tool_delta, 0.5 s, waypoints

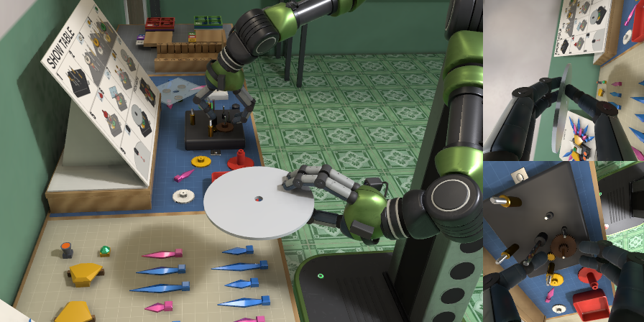R -28 572 1030, 0 100 0, 98 0 -17, 42, tips 0 -30 130, 12 29 130, -12 29 130. L 89 448 603, -91 -17 37, -16 98 7, 0, tips 0 9 144, 12 -7 146, -12 -6 146. Base. Camera 625, 1 56 83, 100 -2 0

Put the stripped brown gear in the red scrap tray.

R500500519500499501501t500500500i500500501m500500501 L500500500500500500500t500475486i500527483m500523487 B500500500
